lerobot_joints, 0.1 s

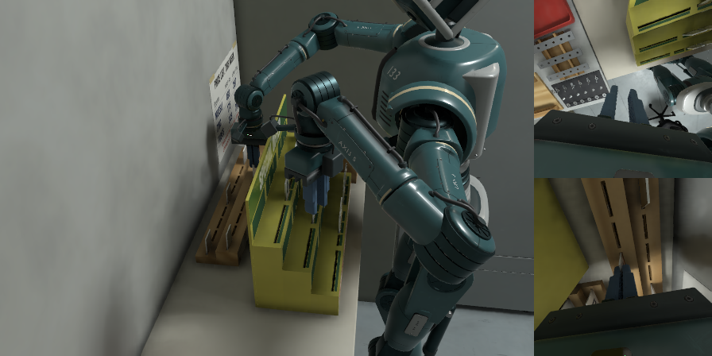R joints 89 25 -112 83 92 -68 143, 506 -120 85, 0 0 -100, 100 8 0, 2. L joints 94 102 -58 135 116 -115 -167, 222 382 350, 0 0 -100, -43 -90 0, 20. Torso joints 490. Base. Camera 68 1135 922, 25 -79 -56, -96 -27 -6
{"right_j1.pos": 89.4, "right_j2.pos": 25.0, "right_j3.pos": -111.8, "right_j4.pos": 82.7, "right_j5.pos": 92.1, "right_j6.pos": -68.2, "right_j7.pos": 142.6, "right_grip.pos": 2, "left_j1.pos": 93.7, "left_j2.pos": 102.1, "left_j3.pos": -57.8, "left_j4.pos": 134.9, "left_j5.pos": 116.5, "left_j6.pos": -115.1, "left_j7.pos": -166.9, "left_grip.pos": 18, "t1.pos": 490.1, "forward.pos": 0.0, "left.pos": 0.0, "turn_left.pos": 0.0}

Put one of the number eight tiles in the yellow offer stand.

{"right_j1.pos": 90.2, "right_j2.pos": 25.4, "right_j3.pos": -111.4, "right_j4.pos": 83.6, "right_j5.pos": 92.5, "right_j6.pos": -69.1, "right_j7.pos": 142.9, "right_grip.pos": 0, "left_j1.pos": 93.7, "left_j2.pos": 102.2, "left_j3.pos": -57.8, "left_j4.pos": 135.0, "left_j5.pos": 116.5, "left_j6.pos": -115.1, "left_j7.pos": -167.0, "left_grip.pos": 18, "t1.pos": 490.2, "forward.pos": -0.2, "left.pos": -0.2, "turn_left.pos": 0.0}
